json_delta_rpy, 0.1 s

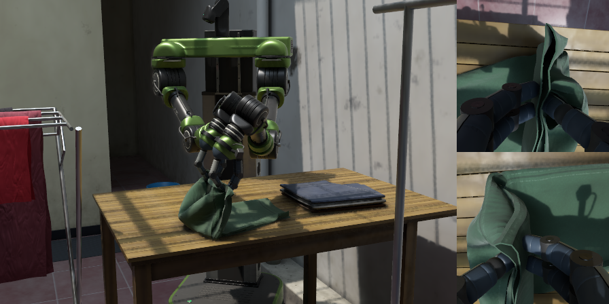R 619 120 942, 3 -4 -100, -61 79 -5, 0, tips 0 -20 144, 12 -2 145, -12 -2 145. L 757 204 943, 3 -4 -100, 57 -82 5, 0, tips 0 15 145, 12 -2 147, -12 -3 147. Base. Camera 2207 588 1328, -95 -25 -18, -25 97 -1

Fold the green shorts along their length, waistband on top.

{"right": {"position": {"x": -2.8, "y": 5.4, "z": -3.1}, "rotation": {"roll": -0.1, "pitch": -0.3, "yaw": -0.7}}, "left": {"position": {"x": -2.4, "y": 5.0, "z": -4.2}, "rotation": {"roll": -0.1, "pitch": -0.6, "yaw": -0.1}}}
